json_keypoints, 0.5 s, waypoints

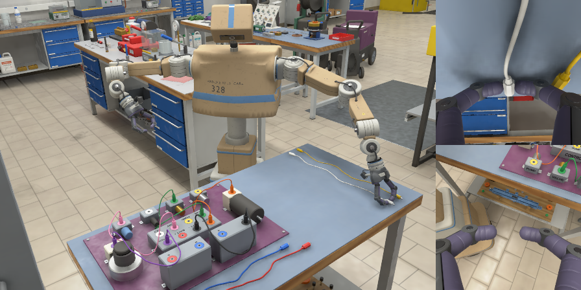R 378 -308 206, 19 66 -72, 95 -31 -4, 27, tips 0 -22 130, 0 21 130. L 447 697 -6, 32 38 -87, -76 64 0, 12, tips 0 15 130, 0 -14 130. Base. Camera 1839 405 906, -86 -24 -44, -25 97 -4
{"right": {"points": [355.4, -387.7, 292.5, 356.2, -300.6, 206.8, 400.3, -315.3, 204.9], "thumb": [0.0, -22.0, 129.5], "index": [0.0, 21.2, 130.1]}, "left": {"points": [408.2, 650.6, 98.2, 434.3, 707.0, -5.6, 459.1, 686.2, -5.7], "thumb": [0.0, 15.5, 129.5], "index": [0.0, -13.5, 130.0]}, "base": [0.0, 0.0, 0.000]}

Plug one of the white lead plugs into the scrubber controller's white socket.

{"right": {"points": [355.5, -387.5, 292.6, 356.2, -300.4, 206.8, 400.7, -315.1, 205.0], "thumb": [0.0, -21.9, 129.5], "index": [0.0, 21.9, 130.1]}, "left": {"points": [408.1, 650.7, 97.9, 439.1, 703.1, -6.0, 454.3, 690.2, -6.0], "thumb": [0.0, -5.7, 114.2], "index": [0.0, 18.1, 104.0]}}
